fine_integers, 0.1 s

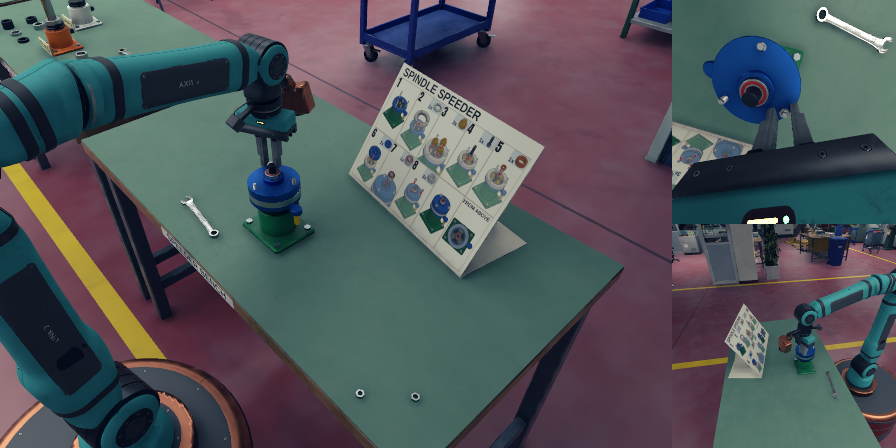R 534 155 155, 0 0 -100, -54 84 0, 19. Camera 118 -678 789, 43 61 -66, 82 -58 -1
53379,15522,15520,8746,-30149,-1,1915

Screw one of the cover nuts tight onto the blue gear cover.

53328,15539,15611,17735,-25890,18,1915
